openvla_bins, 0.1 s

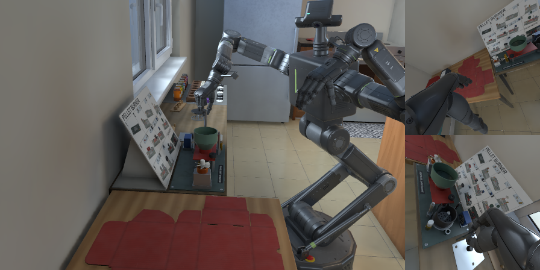R 13 -99 1590, -2 93 37, -77 22 -60, 0, tips 15 36 124, 16 58 126, 7 45 62, -10 42 56, -22 42 51. L 345 -97 1092, -2 93 36, 96 -8 27, 96, tips 15 12 123, 21 -106 124, 4 -106 125, -13 -107 122, -28 -104 102. Base. Camera 630, 2 -93 -36

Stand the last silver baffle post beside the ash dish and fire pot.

129 135 124 128 128 128 1 128 128 128 128 128 128 128 128 128 128 128 128 128 128 128 128 128 128 128 128 128 255 128 128 128 128 128 128 128 128 128 128 128 128 128 128 128 128 128 128
